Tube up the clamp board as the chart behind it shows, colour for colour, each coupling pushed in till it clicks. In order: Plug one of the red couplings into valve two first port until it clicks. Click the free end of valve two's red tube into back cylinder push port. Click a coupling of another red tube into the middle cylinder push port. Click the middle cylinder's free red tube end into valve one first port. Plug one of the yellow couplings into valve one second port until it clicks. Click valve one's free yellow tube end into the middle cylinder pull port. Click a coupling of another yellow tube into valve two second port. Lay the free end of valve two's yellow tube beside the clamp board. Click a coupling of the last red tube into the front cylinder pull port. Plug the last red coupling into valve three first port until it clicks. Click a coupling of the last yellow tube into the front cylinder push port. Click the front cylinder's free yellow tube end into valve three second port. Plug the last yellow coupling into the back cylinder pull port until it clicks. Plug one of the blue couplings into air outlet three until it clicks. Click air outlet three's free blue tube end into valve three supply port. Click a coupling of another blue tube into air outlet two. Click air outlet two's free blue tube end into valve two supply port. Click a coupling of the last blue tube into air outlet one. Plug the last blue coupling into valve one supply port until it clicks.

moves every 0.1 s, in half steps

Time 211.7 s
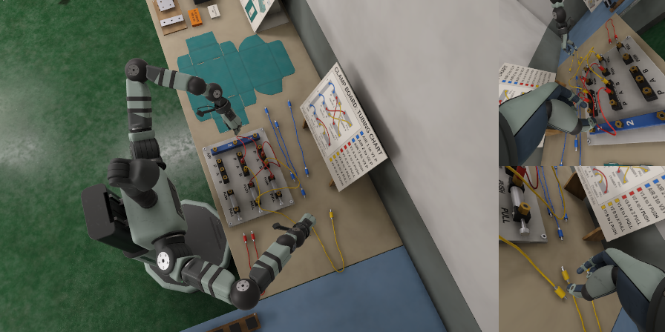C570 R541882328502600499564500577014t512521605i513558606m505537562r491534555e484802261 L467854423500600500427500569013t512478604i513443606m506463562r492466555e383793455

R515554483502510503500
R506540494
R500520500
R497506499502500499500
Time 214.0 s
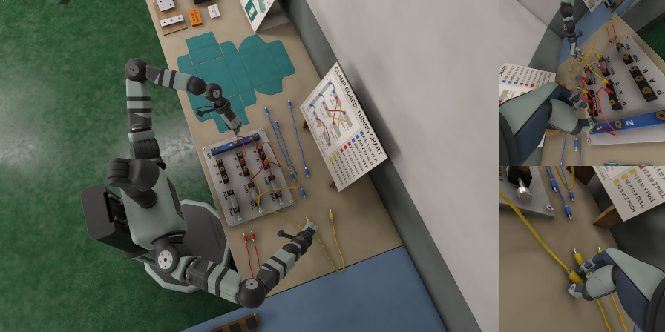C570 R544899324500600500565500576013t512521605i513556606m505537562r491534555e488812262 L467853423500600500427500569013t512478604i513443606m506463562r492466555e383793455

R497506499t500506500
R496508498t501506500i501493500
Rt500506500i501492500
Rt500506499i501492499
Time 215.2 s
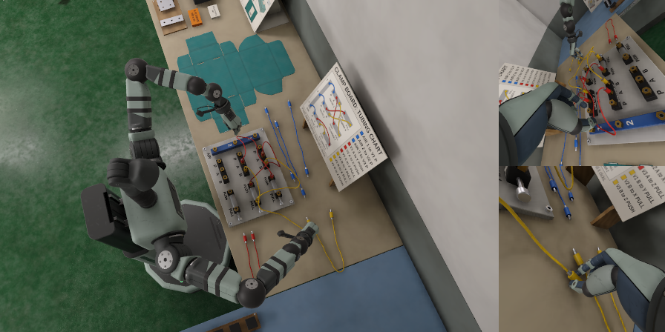C570 R545899324501600500565500576002t512528605i515549606m506537558r491534552e488812262 L467854423500600500427500569013t512478604i513443606m506463562r492466555e384793455

R495502496
R493482497m500500497r500500498
R492458495499502503500
R488430493499508503500t503514495r500501498
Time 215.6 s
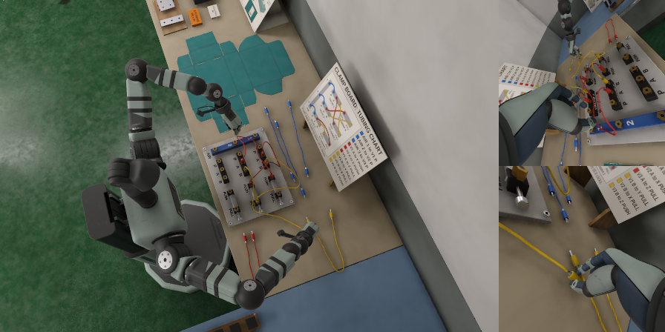C570 R544893324499600500566501575002t512528605i515549606m506537555r491534550e487809261 L467854423500600500427500569013t512478604i513443606m506463562r492466555e383793455

R474422486499520503500m500501498r500501498
R453436476499538506500
R439470468497550507500
R439514466497554499500r500501499
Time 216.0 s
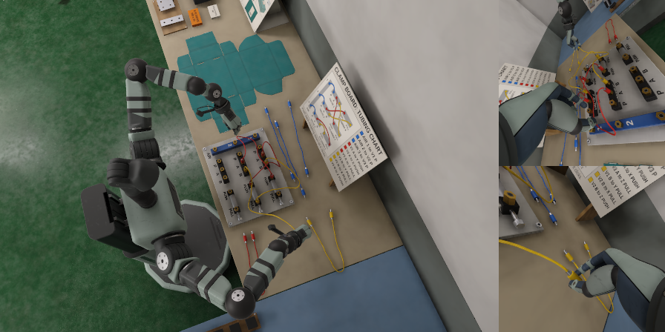C570 R533883318496600500585503552003t513528605i515549606m506538553r491535548e480801255 L467853423500600500427500569013t512478604i513443606m506463562r492466555e383793455

R447548470498546497500e502516492
R461564480499532496500
R475562488499516496500
R488550493501506497500
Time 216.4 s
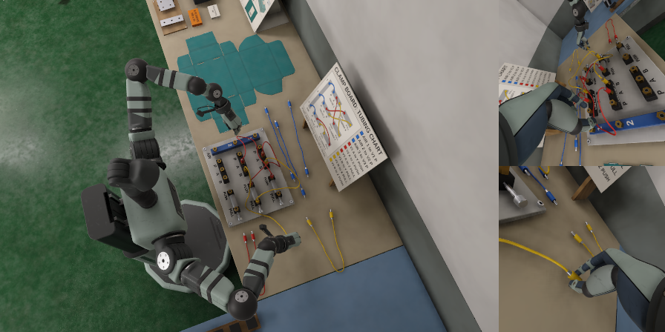C570 R526896314500600499594501534003t513528605i515549606m506538553r491536547e482805254 L467854423500600500427500569013t512478604i513443606m506463562r492466555e384793455

R493534497
R497514499t504514495r500500499
hold
hold
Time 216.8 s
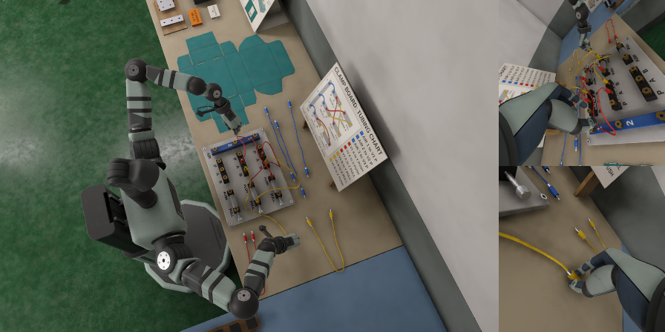C570 R526898314500600500594500533003t514528605i515549606m506538553r491536547e483807255 L467853423500600500427500569013t512478604i513443606m506463562r492466555e383793455

hold
R496504498t501510497i500491497
R495506496t500502499i500498499
R494506494t499500500i500501500
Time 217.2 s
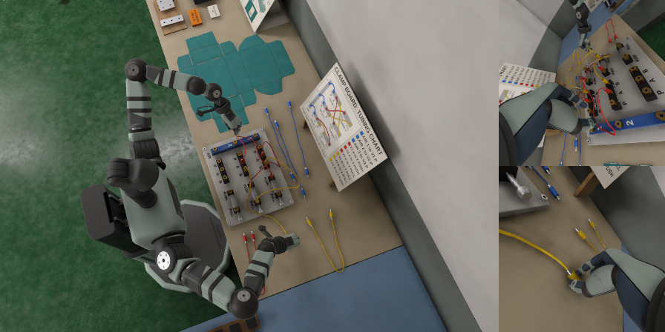C570 R526899314500600500594500533004t514527605i514550606m506538553r491536546e483807254 L467853423500600500427500569013t512478604i513443606m506463562r492466555e384793455

R497502495t500499500
R497490495i500501500
R498476497t500499500i500501500
R499466498t500497500i500504500
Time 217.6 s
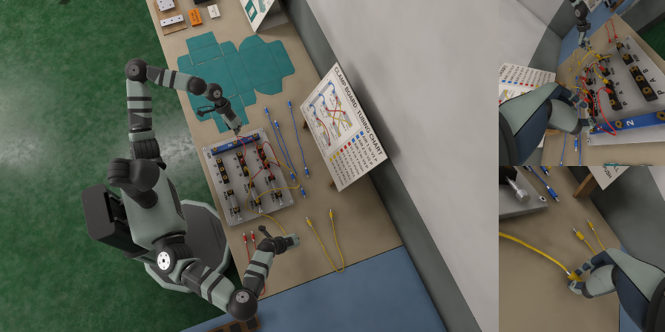C570 R525895314500600500594500533007t514526605i515551606m506538553r491536546e482806254 L467854423500600500427500569013t512478604i513443606m506463562r492466555e384793455

R499468498t499493499i499508499m500499503r500499503
R499480498t499494500i499506499m500499506r500499504
R497492499t499497500i498503499m500498506r500499504
Rt500501500m499500505r500499505
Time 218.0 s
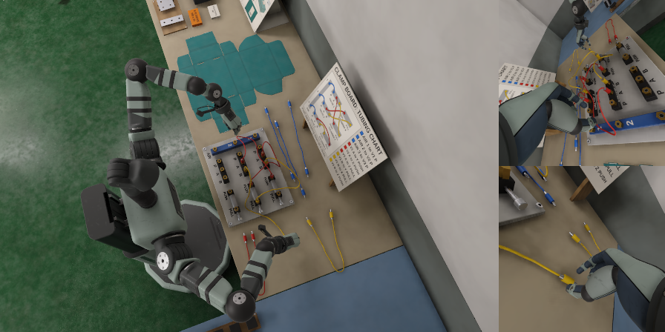C570 R525892314500600500594500533014t513520605i514557605m506536558r491535550e480804253 L467853423500600500427500569013t512478604i513443606m506463562r492466555e383793455

Rt499502500m499500504r500499504
R499496498m500500502r500499504
R499480498m500500502
R498462501497500499500
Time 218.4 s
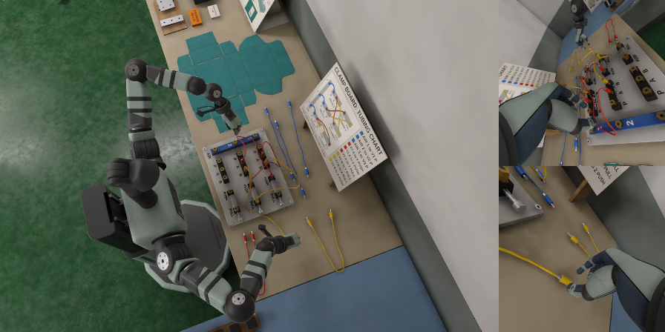C570 R526889314500600499594500533012t512522605i513557605m505536562r491534555e480803252 L467854423500600500427500569013t512478604i513443606m506463562r492466555e383793455

R496456505476496496500
R494460509455492493500e519438595
R494468513446490487500e521442620
R493480514445486481500e515458626
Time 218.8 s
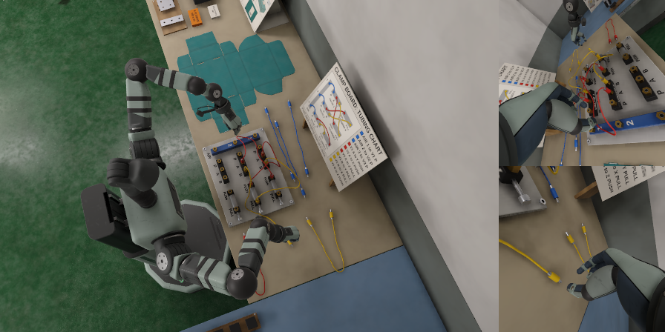C570 R525882315505596473593505537012t512522605i513557605m505536562r491534555e482791269 L467853423500600500427500569013t512478604i513443606m506463562r492466555e384792455

R490498514449480476500
R488514510454476473500
R489530505460474469500
R491542504469472470500e505528625
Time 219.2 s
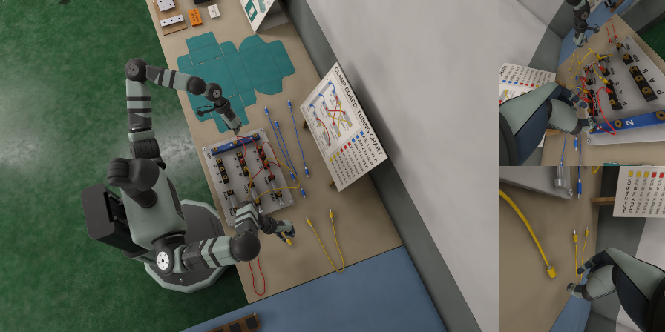C570 R524883317531577445586502551012t512522605i513557605m505536562r491534555e484790296 L467853423500600500427500569013t512478604i513443606m506463562r492466555e383793455

R494542502482482483500e503530589
R496536501
R498522497
hold
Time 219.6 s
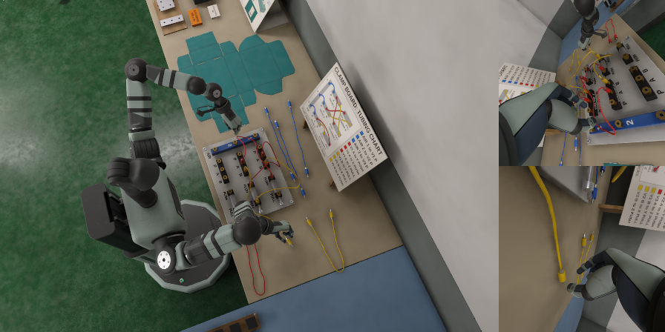C570 R524891317541570442582500558012t512522605i513557605m505536562r491534555e485796308 L467854423500600500427500569013t512478604i513443606m506463562r492466555e383793455

hold
hold
R504516495499500498500
R510534489498500497500
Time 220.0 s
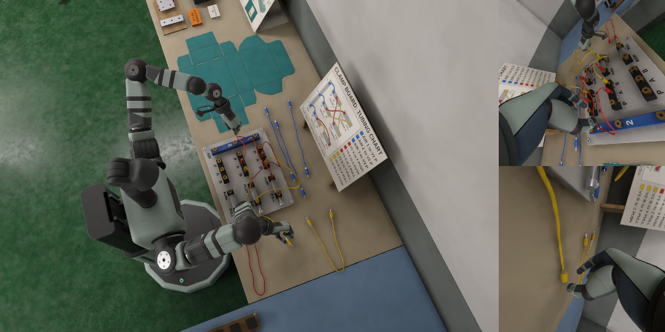C570 R525893317542569441582500558012t512522605i513557605m505536562r491534555e486797309 L467854423500600500427500569013t512478604i513443606m506463562r492466555e383793455

R508538490
R504532495
R499518498
hold
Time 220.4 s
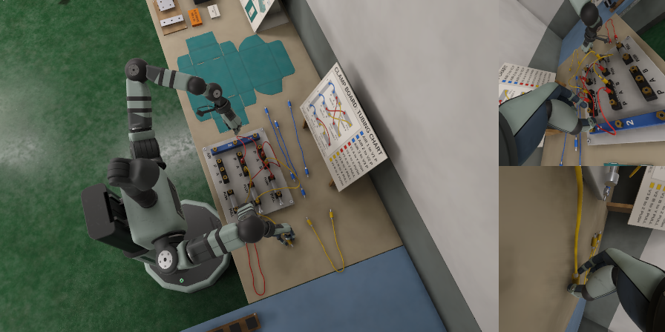C570 R526898316542569441582499558012t512522605i512557605m505536562r491534555e488803311 L467854423500600500427500569013t512478604i513443606m506463562r492466555e383793455

hold
Rt501499500
Rt501502500i500499500
R498504497t501505500i500495500
R498506497
Rt502506500
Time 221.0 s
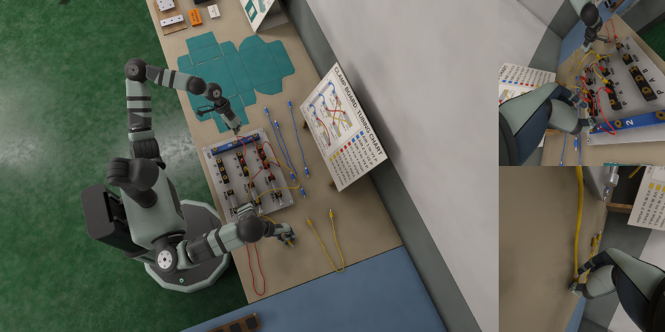C570 R526898316543568441581499558009t511525605i512556606m505536562r491534555e488803311 L467854423500600500427500569013t512478604i513443606m506463562r492466555e383793455

Rt501505500i501493500
Rt501505500
Rt501506500i501492500
Rt501505500i501490499
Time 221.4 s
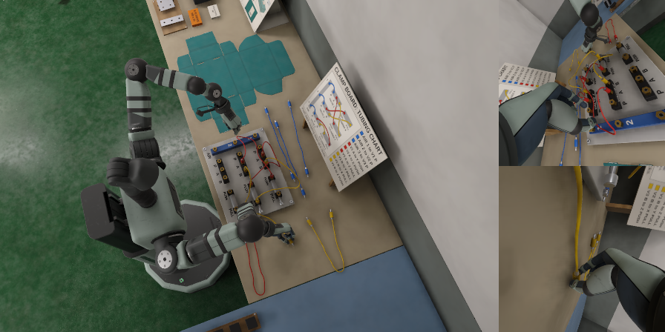C570 R526898316543568441581499558003t512530605i512554607m505536562r491534555e488803311 L467854423500600500427500569013t512478604i513443606m506463562r492466555e384793455

Ri502489499
Rt501504498i502490497
Rt502509496i503486495m500500498r500500499
Rt502514495i503482493m500500497r500500497
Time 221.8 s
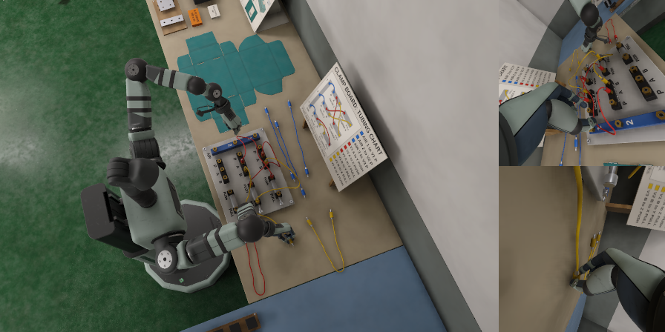C570 R526898316543568441581498558001t512531604i513553607m505536561r491534555e488803311 L467854423500600500427500569013t512478604i513443606m506463562r492466555e384793455

hold
R494504494t501512496m500500497
R494488494m500500497r500500498
R495464496r500500498
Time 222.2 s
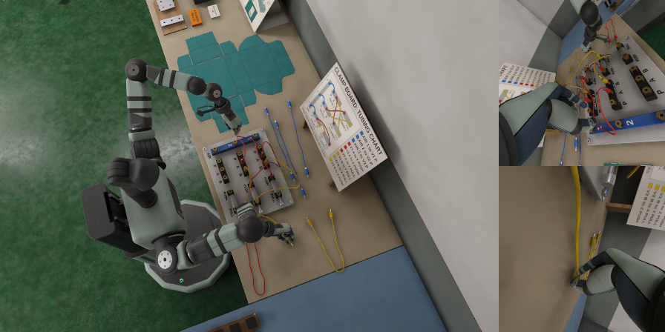C570 R526896316542569441582500558001t512531604i513552606m505537558r491534551e487802311 L467854423500600500427500569013t512478604i513443606m506463562r492466555e384793455

R497432507506500506500t501511496i503485495m500500497r500500498
R494412520515498512500t501507498i502489497r500501498
R494402530529498522500t501506498i502491497m500500498e466416379
R492400536541496530500t501507498i501491497m500501499e463438345
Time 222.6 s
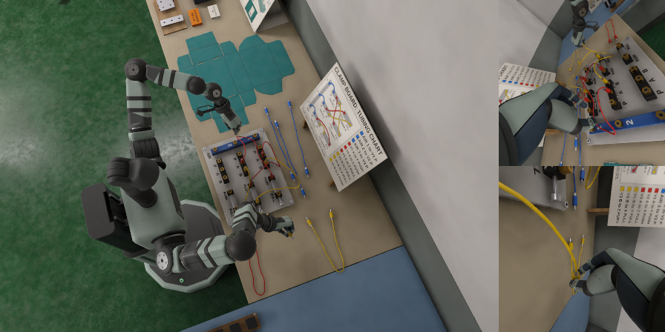C570 R524878322533582453581500558002t512529605i514551606m505537555r491535549e481786295 L467854423500600500427500569013t512478604i513443606m506463562r492466555e383793455

R495412537549494535500t501509497i501490497r500501499
R495430537551494538500t501511497i501489497m500501499
R496446538552496540500t501512496i501488496m500500499r500501499
R495458539551496538500t502513496i502487496m500500498r500501499
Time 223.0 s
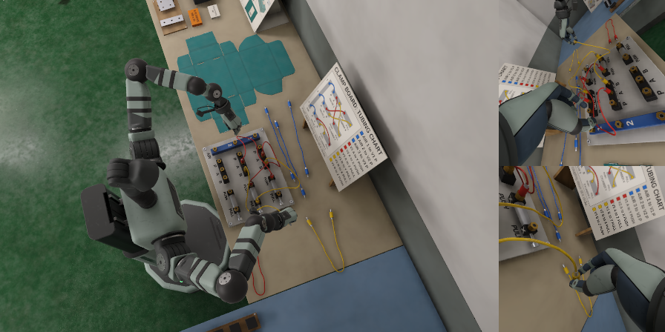C570 R523864331508599490579500562002t512530605i513551606m505537554r491536548e475784266 L467853423500600500427500569013t512478604i513443606m506463562r492466555e384793455

R492470543552496535500t502512496i502488496r500501499
R491480549553496537500t501508498i501492498
R491490551551496538500m500500501
R491498559551496538500t501509497r500499501
